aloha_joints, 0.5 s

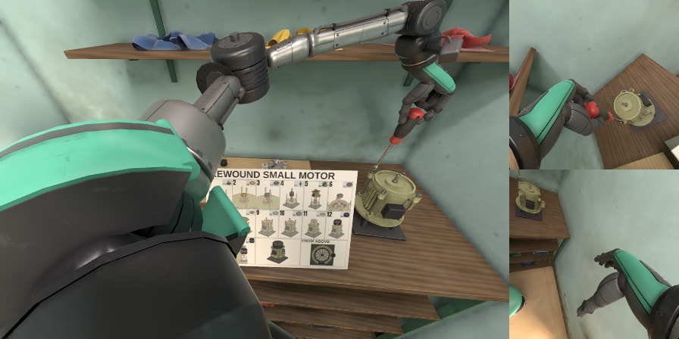R joints 113 105 -59 127 -72 100 -161, 258 -376 481, 0 0 -100, 99 14 0, 96, tips 15 -12 123, 21 106 124, 4 106 125, -13 107 122, -28 104 102. L joints 110 43 -97 70 101 -64 -13, 619 221 390, 8 12 -99, -79 62 1, 14, tips 15 -26 124, 16 -66 125, 7 -45 63, -10 -43 56, -22 -42 51. Torso joints 414. Base. Head 57 39. Camera 49 72 585, 42 65 -63, 84 -55 -1
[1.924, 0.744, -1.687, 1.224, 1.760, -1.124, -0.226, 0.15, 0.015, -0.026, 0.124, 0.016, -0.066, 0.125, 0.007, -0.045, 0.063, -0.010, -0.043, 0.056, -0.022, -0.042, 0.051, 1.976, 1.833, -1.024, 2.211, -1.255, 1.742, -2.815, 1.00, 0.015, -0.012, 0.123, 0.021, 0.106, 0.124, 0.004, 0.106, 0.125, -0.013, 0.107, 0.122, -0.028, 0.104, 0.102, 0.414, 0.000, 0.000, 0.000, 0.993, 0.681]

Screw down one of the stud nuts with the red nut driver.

[1.871, 0.620, -1.613, 0.925, 1.998, -1.318, -0.796, 0.00, 0.020, -0.064, 0.108, 0.022, -0.030, 0.107, 0.007, -0.045, 0.063, -0.010, -0.043, 0.056, -0.022, -0.042, 0.051, 1.977, 1.833, -1.022, 2.215, -1.253, 1.744, -2.812, 1.00, 0.015, -0.012, 0.123, 0.021, 0.106, 0.124, 0.004, 0.106, 0.125, -0.013, 0.107, 0.122, -0.028, 0.104, 0.102, 0.414, 0.000, 0.000, 0.000, 0.992, 0.681]
